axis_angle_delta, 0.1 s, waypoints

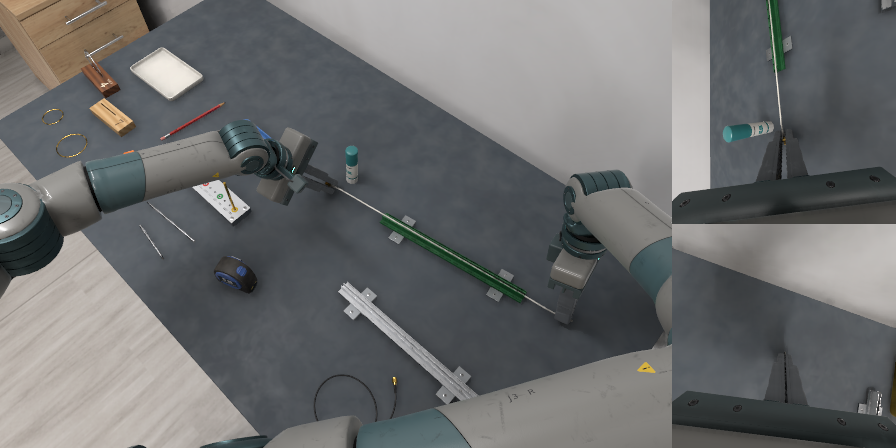R 294 -755 26, -30 -4 -95, -66 73 17, 1. L 641 -398 28, 21 -53 -82, -61 58 -54, 8. Camera 46 -344 848, 52 -6 -85, -17 -99 -4

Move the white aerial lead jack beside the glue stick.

right position: 0.0 0.0 -0.4; rotation: -0.48 -0.81 -0.32 0.2; gripper: 0.1
left position: 0.1 0.1 -0.5; rotation: 0.52 -0.33 0.79 0.3; gripper: 0.0
